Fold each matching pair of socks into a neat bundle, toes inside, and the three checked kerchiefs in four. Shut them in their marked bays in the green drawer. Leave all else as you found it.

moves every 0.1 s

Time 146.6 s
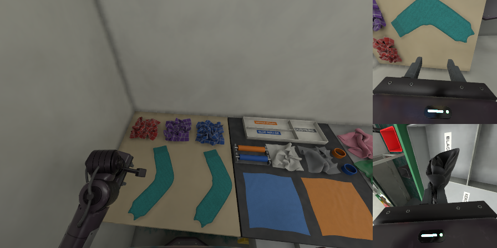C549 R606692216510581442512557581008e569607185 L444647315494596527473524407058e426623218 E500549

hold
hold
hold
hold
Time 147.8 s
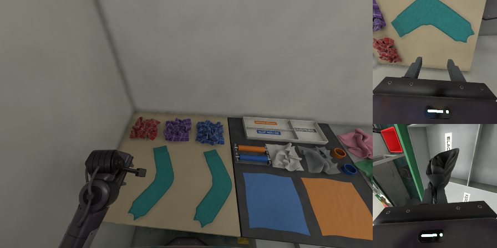C549 R606694214506581441510558581008e566608186 L444647315494596527473524407058e426623218 E500549

R495521470497504514500
R495521470497504514500
R496521471497504514500
R496521471497504514500
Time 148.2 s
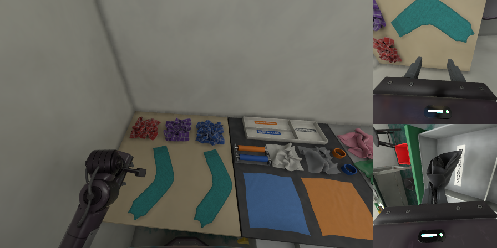C549 R604704201484577438502563577008e555616195 L444647315494596527473524407058e426623218 E500549

R496520471497504514500
R496519473498503513500
R498516484499502508500
R499513495
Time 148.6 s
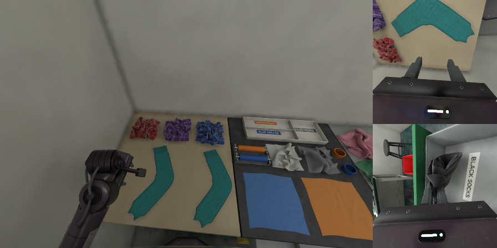C549 R602712191468570437494565576008e556621203 L444647315494596527473524407058e426623218 E500549

R500512500
R500511501
R501510505502499500500
R501510511505498501500
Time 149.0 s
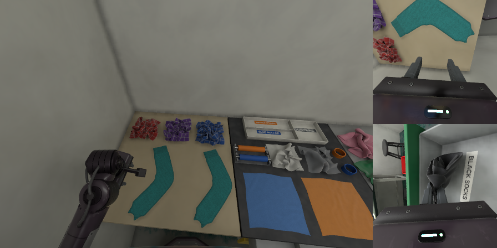C549 R602717192468571437493564576008e557623208 L444647315494596527473524407058e426623218 E500549

R500509514506498501500
R501508514506499501500
R501509514506499501500
R501509514507498502500
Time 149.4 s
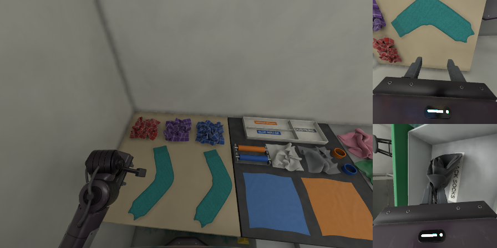C549 R603721198468576443491557582008e556624213 L444647315494596527473524407058e426623218 E500549

R501509513507498502500
R501509513506499501500
R501510513506500498500
R501511512506501496500
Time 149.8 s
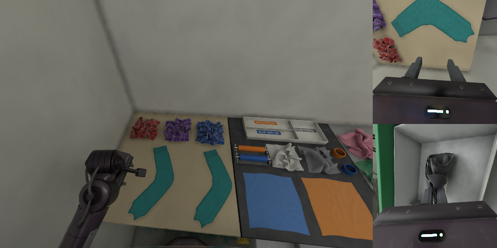C549 R603726204468581450489549587008e555626217 L444647315494596527473524407058e426623218 E500549

R500512512505502495500
R500512511505502495500
R501512511506502495500
R501511512506502494500
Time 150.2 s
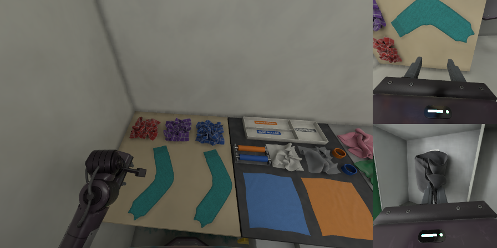C549 R604731209473587458495542590008e552627222 L444647315494596527473524407058e426623218 E500549

R501511512505502494500
R501511511505502495500
R501507506
R500502502502500499500
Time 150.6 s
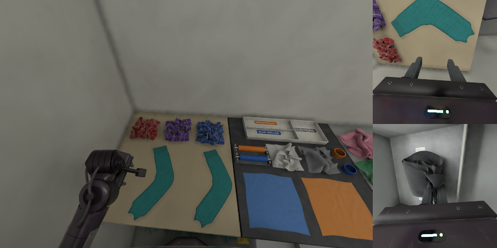C549 R604736214477591464500537593008e551627226 L444647315494596527473524407058e426623218 E500549

hold
R500500499
hold
R500500499500500500526
hold
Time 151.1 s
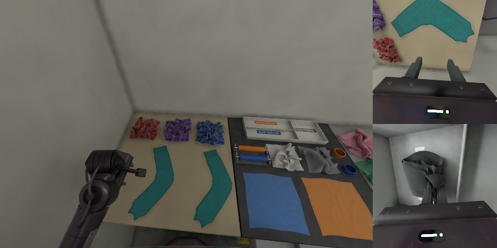C549 R604736214478591465500536593008e550627226 L444647315494596527473524407058e426623218 E500549

hold
hold
hold
hold
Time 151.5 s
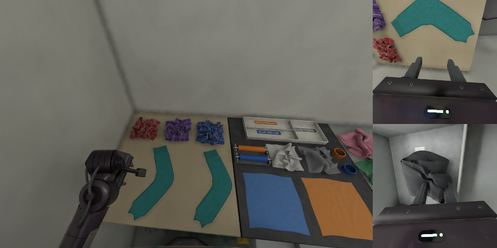C549 R604736214478591465500536593034e550627226 L444647315494596527473524407058e426623218 E500549

hold
hold
R500499500
R500495501
R501491503
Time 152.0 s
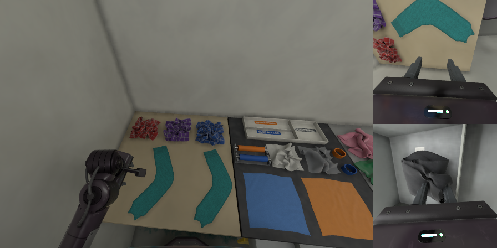C549 R604734215478591465500536593034e550627226 L444647315494596527473524407058e426623218 E500549

R501489503
R501489503
R500490504
R501488504
